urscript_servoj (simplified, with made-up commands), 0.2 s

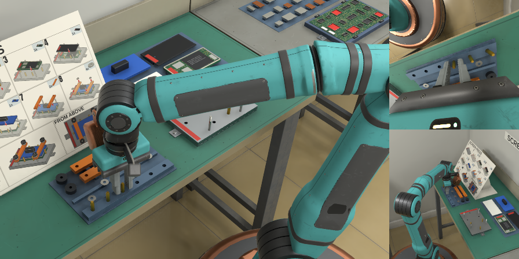R joints -57 -18 124 0 74 57, 283 338 32, 0 0 -100, 0 100 0, 20. Camera -451 742 984, 57 -46 -68, -58 -81 6
servoj([-0.9898, -0.3064, 2.1609, -0.0004, 1.2877, 0.9892])
rq_move(209)

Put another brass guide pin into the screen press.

servoj([-0.9902, -0.3051, 2.1614, 0.0003, 1.2870, 0.9895])
rq_move(255)
